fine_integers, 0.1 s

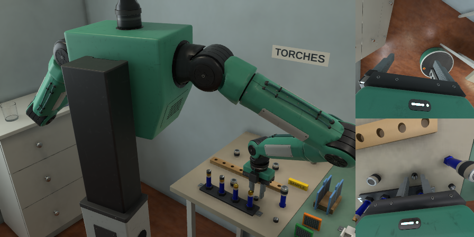R 296 -354 813, 0 0 -100, -25 -97 0, 32. L 453 478 993, 0 0 -100, 0 -100 0, 110. Base. Camera -763 -580 1661, 79 42 -44, 45 -89 -4
29586,-35355,81264,-31130,3894,-68,3206,45314,47835,99333,31407,0,-34,11000,0,0,0

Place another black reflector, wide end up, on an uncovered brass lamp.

29572,-35350,81042,-31133,3894,-69,3206,45312,47840,99332,31398,0,-54,11000,-9,0,1
